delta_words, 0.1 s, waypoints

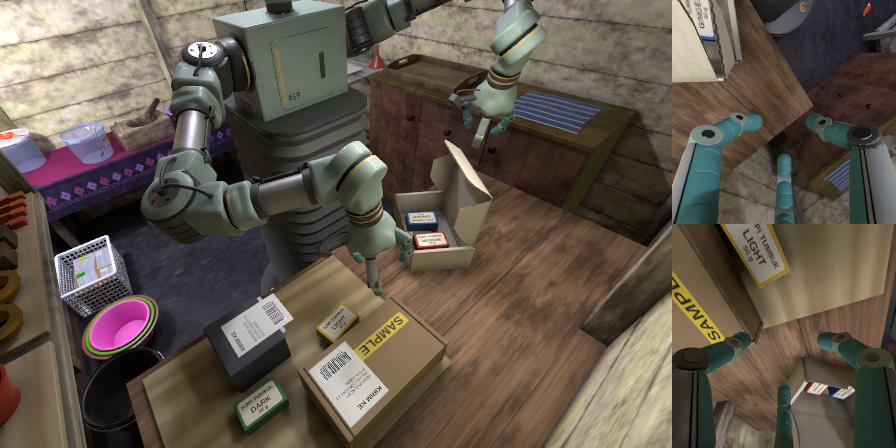R 55 496 399, 19 98 5, 16 -8 98, 84, tips 0 -50 147, 43 25 147, -43 25 147. L 338 400 740, 4 95 31, -55 -24 80, 57, tips 0 37 147, 31 -18 146, -32 -18 146. Base. Camera 1435, -4 68 73, 100 6 0

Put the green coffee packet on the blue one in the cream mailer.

R left 34 down 1 near 39 tipnear 1 ccw 7 open 4t500499500i502501500m499501500 L right 0 tipaway 0 open 1t500501499i500500500m500500501 B500500500
